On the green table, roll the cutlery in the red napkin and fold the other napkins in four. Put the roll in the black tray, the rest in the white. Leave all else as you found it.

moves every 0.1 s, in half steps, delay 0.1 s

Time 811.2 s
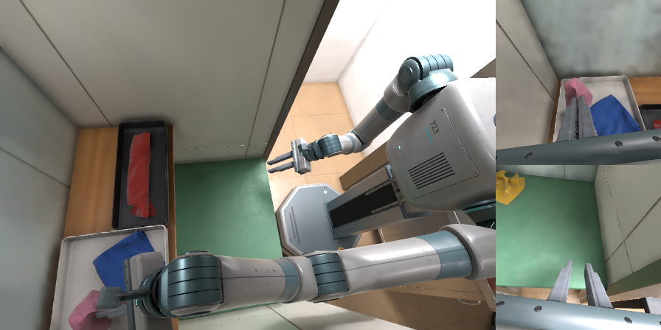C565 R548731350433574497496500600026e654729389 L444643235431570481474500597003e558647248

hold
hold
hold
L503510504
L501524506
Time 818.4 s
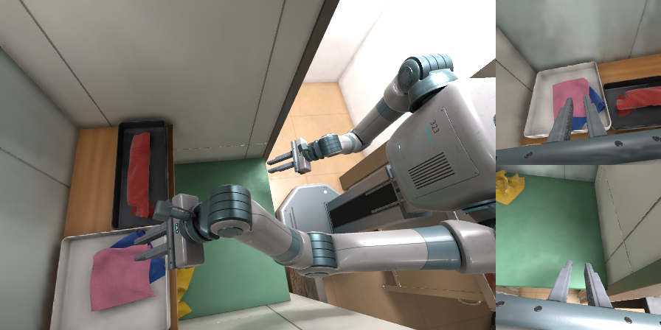C565 R548731351433574497496500600026e654729389 L457646262430569483483507598022e561660261

L572478493511508502500
L568480492511508502500
L548486494
L524494497
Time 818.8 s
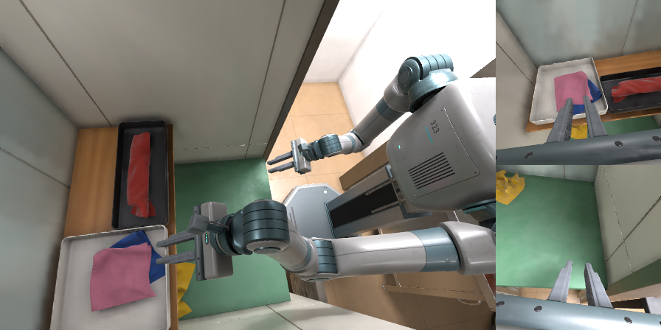C565 R549731351433574497496500600026e654729389 L469643260428569491488501599022e563666258

L508498500
hold
hold
hold
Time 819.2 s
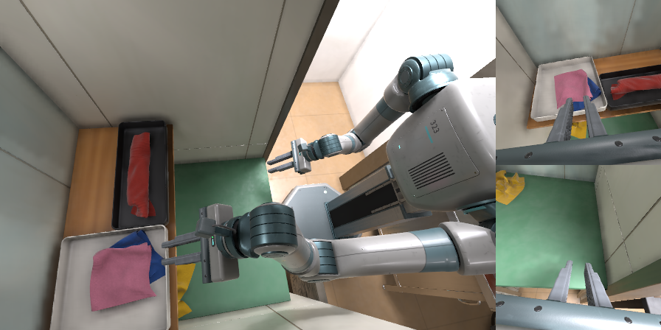C565 R548732351433574497496500600026e654729389 L471643260428569491488500599022e564667257

hold
L526510505499498506500
L549524510499498513500
L568534514499498516500
L570534514497498517503
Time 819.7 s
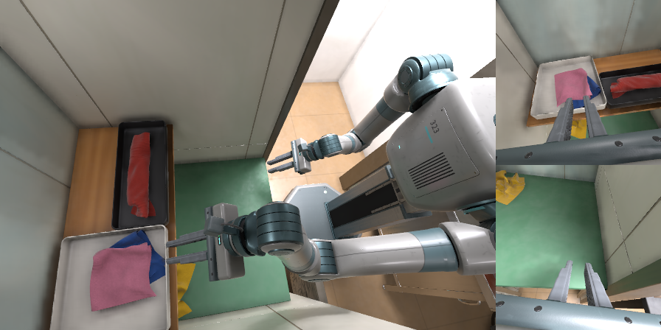C565 R548732351433574497496500600026e654729389 L474644261426567490487500599022e566672257

L566540511497498515500
L557546510497498515500
L544558507
L534568505500500502500
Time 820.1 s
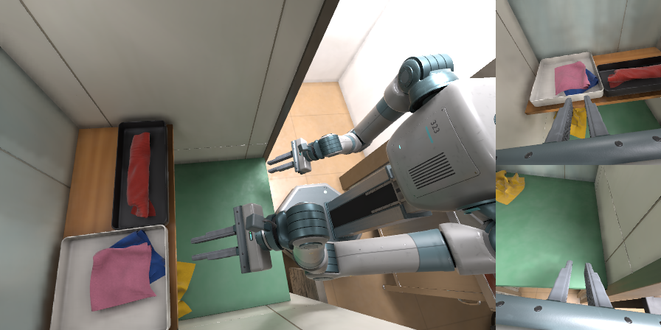C565 R549731351433574497496500600026e654729389 L486652263420558489486500599025e576687258

L524576499501500496500
L518582498501500494500
L514586497501498494500
L512586498
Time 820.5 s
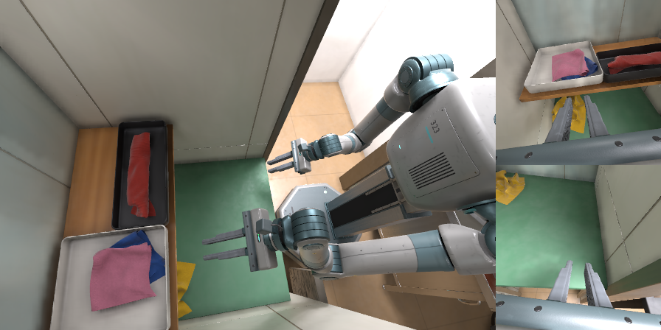C565 R548731351433574497496500600026e654729388 L491665263420559489486500599025e586698257

L512586498501498496500
L514586497501500496503
L514586499501500496500
L512586498501500496500
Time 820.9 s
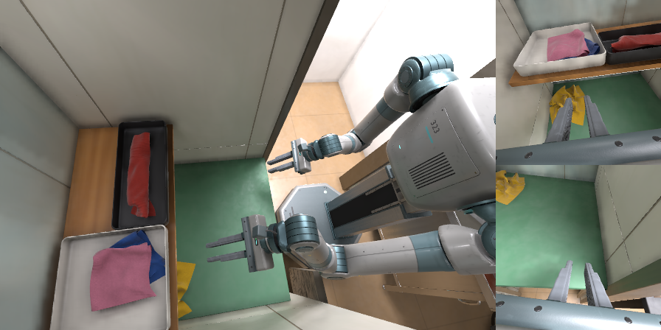C565 R548731351433574497496500600026e654729388 L492681263422561488485500599028e596707257

L512586498501500496500
L512586498501500496500
L510586498501500496500
L505586497501498494500
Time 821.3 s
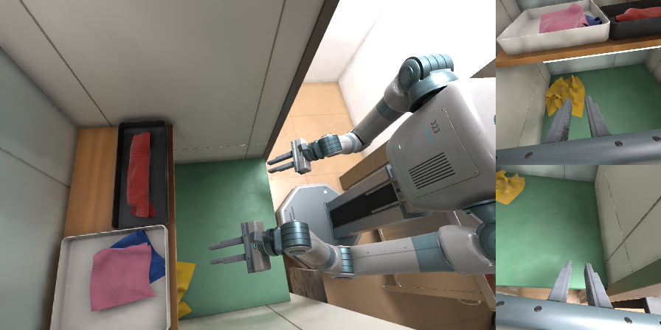C565 R548731351433574497496500600026e654729388 L494697262423563489485500599028e605714257

L497586495
L490588492501500494500
L483588489501500494500
L479586488501500494500
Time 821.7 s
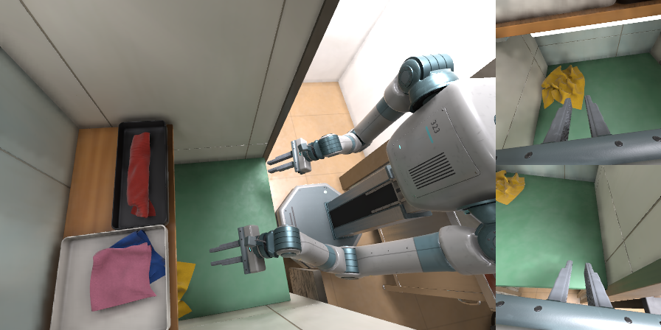C565 R549731351433574497496500600026e654729388 L494714261426566488484500599028e612717257

L475588489501500494500
L475588489501500494500
L475588489501500494500
L477588487501500494500
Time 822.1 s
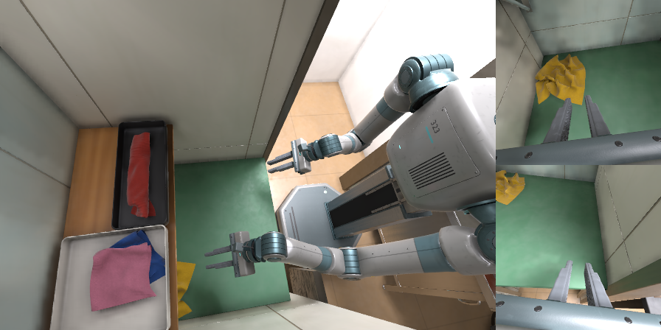C565 R548731350433574497496500600026e654729388 L489730259429569489484500599028e614718256

L477588487501500494500
L477582488501500496500
L484554493502500498500
L493524497
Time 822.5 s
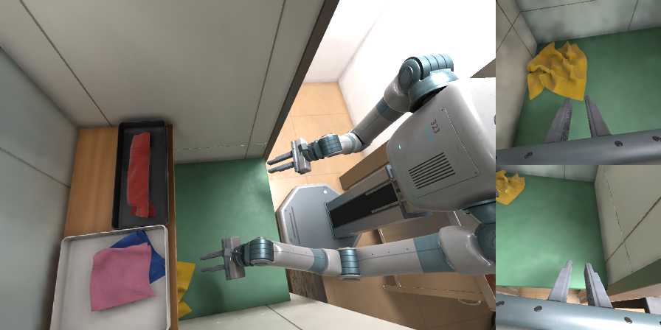C565 R548731350433574497496500600026e654729388 L484747257432572489484500599028e613717256

hold
hold
hold
L502496500
L500496500
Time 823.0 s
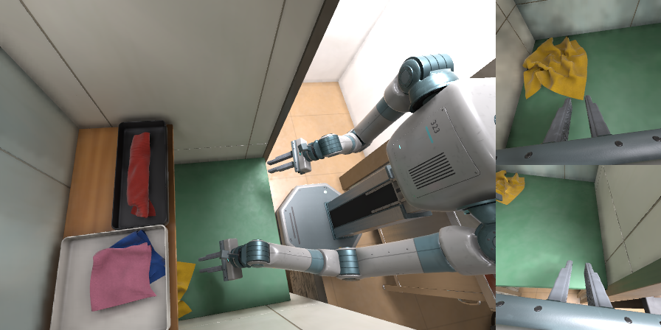C565 R549731351433574497496500600026e654729388 L483750256432572489484500599028e612717256

hold
hold
hold
L478508494500502498500
L458520486
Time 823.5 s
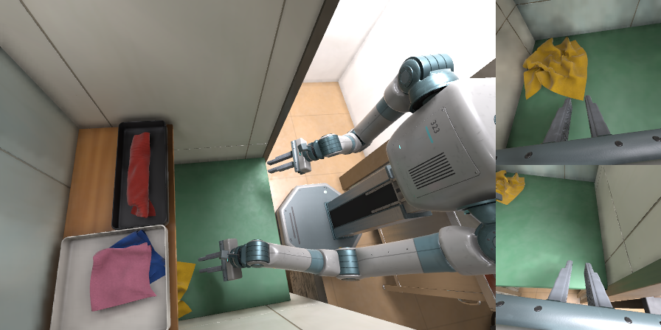C565 R548731351433574497496500600026e654729388 L483750256432572489484500599028e612717256

L447528483502502498500
L452530484502502498500
L463526487
L474524491500504498500
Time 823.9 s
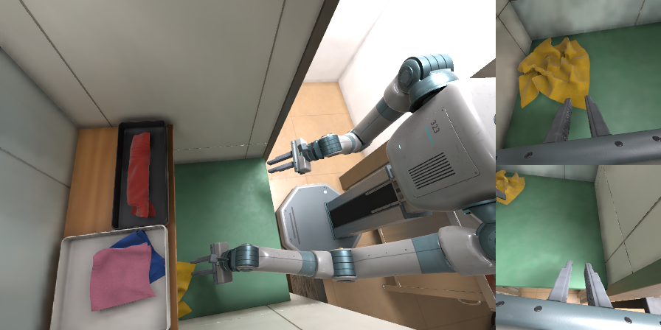C565 R548732350433574497496500600026e654729388 L475755254433574490485500599028e605713255

L485522497500504500500
L491520498
L496512499
hold
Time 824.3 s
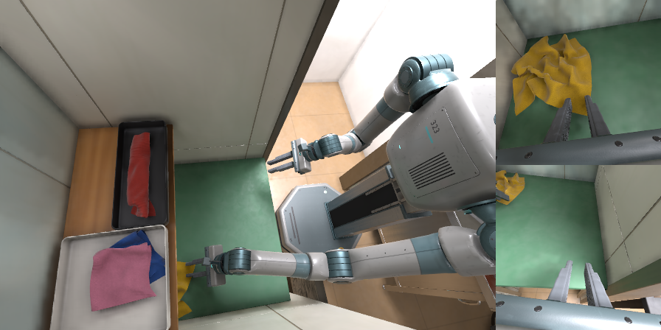C565 R549731350433574497496500600026e654729389 L471759253433574492487500599028e601710254

hold
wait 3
L502500502
hold
hold
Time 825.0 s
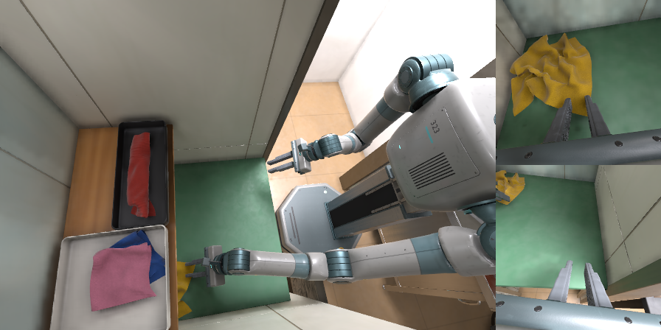C565 R548731350433574497496500600026e654729389 L470760253433574492488500599028e600710254

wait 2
L502502500
L502506500
L502510500
L502512502500500500492
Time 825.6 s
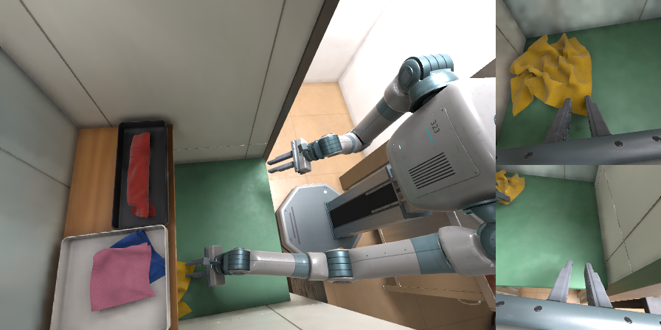C565 R549731351433574497496500600026e654729388 L470760253433574492488500599028e601710254

hold
L504510499
L504508499
L504508499500500498493
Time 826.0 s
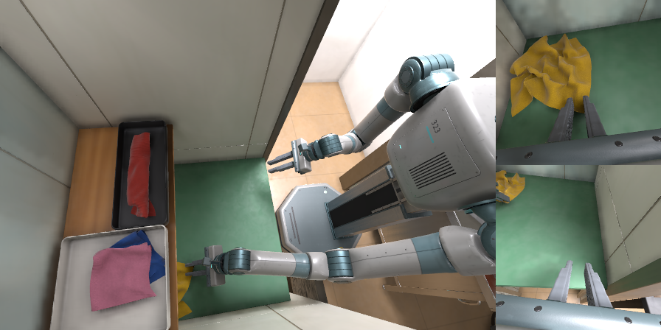C565 R549731351433574497496500600026e654729388 L470760253432573492488500599020e601710254

L504506499
L504506499500500498495
hold
R502498500 L504506499502500498497
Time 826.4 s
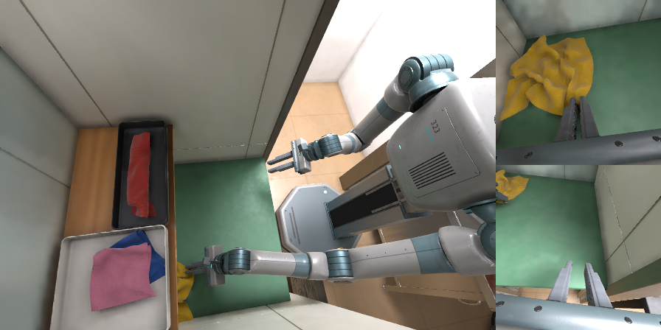C565 R549731351433574497496500600026e654729388 L470760253432573492488500599008e601710254

hold
L504504499500500498507
hold
L504506501500500498495
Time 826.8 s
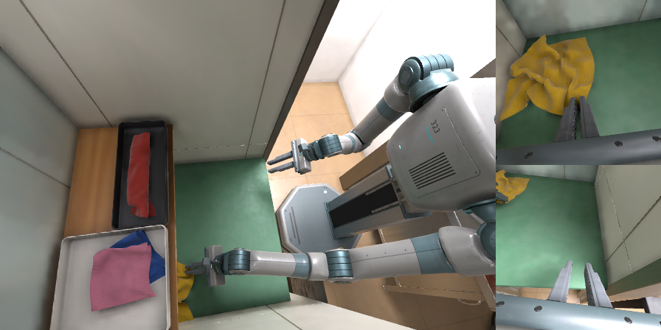C565 R549731351433574497496500600026e654729388 L470760253432573492488500599008e601710254

hold
hold
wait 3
L510498510
L519490523
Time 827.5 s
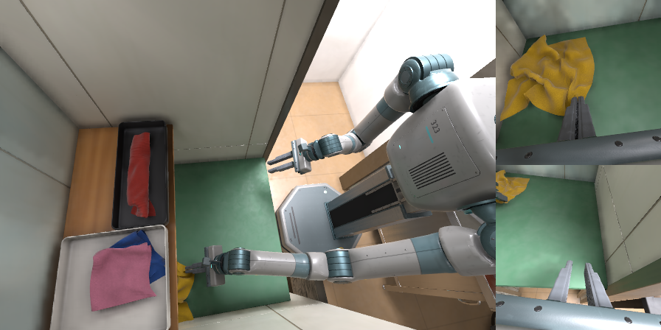C565 R549731350433574497496500600026e654729388 L470760253432573492488500599002e601710254

L529484539500502498500
L535482552500504500500
L542486563500506500500
L545490568500508500500
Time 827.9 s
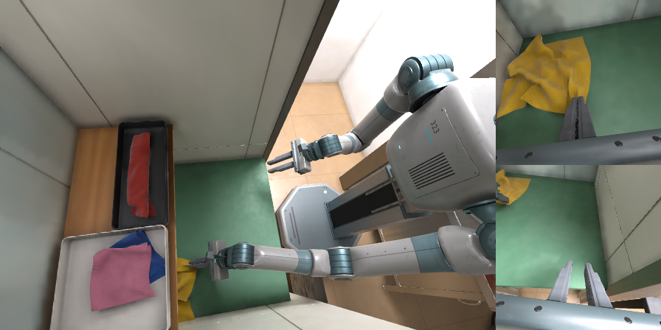C565 R548731350433574497496500600026e654729388 L474759258433574492489500599002e604713257

L548494572500508500500
L548496572500508500500
L546496572500506500500
L545496570500506500500
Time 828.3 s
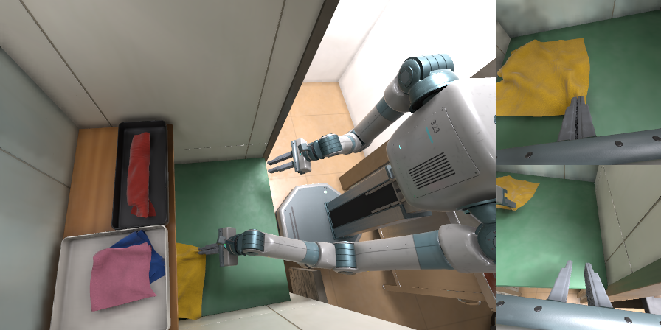C565 R549731350433574497496500600026e654729388 L482758271433574496493500600002e612717262

L544496571500508500500
L543498569500508500500
L541498567500508500500
L540498565500508500500
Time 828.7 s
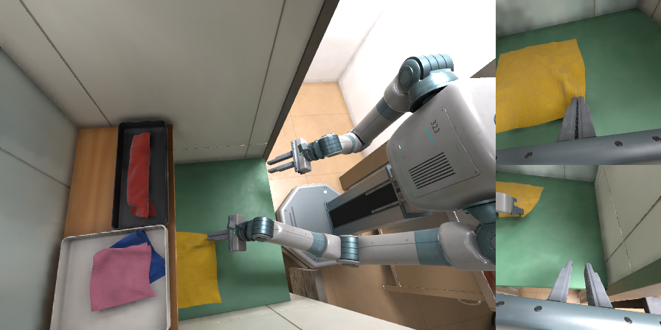C565 R549731351433574497496500600026e654729388 L490757284433574498498500600002e618720267

L541500567500508498500
L540500565500508498500
L540500565502508498500
L540498565502508498500
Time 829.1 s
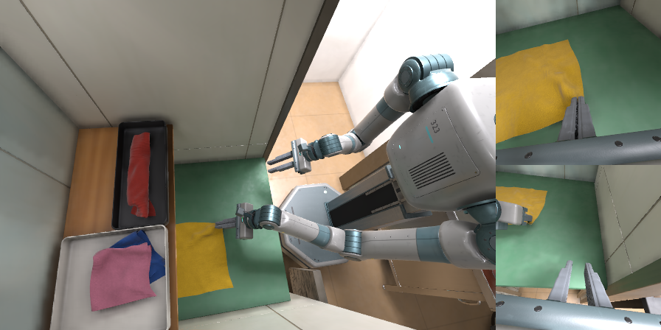C565 R549731351433574497496500600026e654729388 L498757296433574501503500600002e623722273

L538500564500508500500
L537500560500508500500
L532502555500506500500e513504503
L529502549e504502489
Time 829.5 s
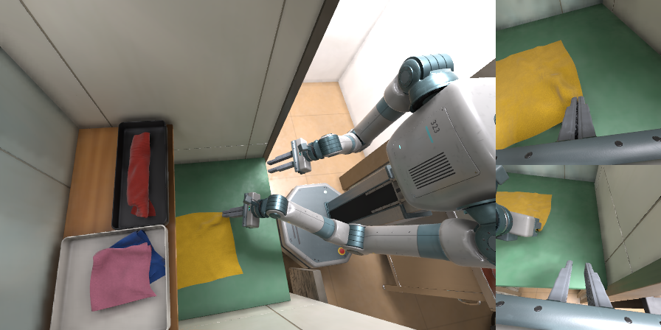C565 R549731351433574497496500600026e654729388 L504758307434575505508500600002e628723278

L525504542500502500500e502502491
L525506540
L524506538502504500500
L522504538e505500505
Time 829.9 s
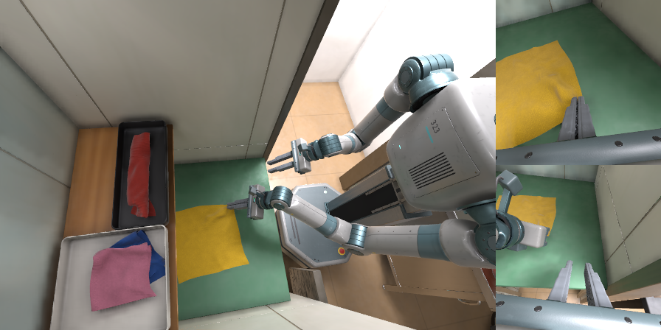C565 R548731351433574497496500600026e654729388 L509759316434575506509500600002e630724278

L516502525e500500498
Le495498497
L502500502
hold
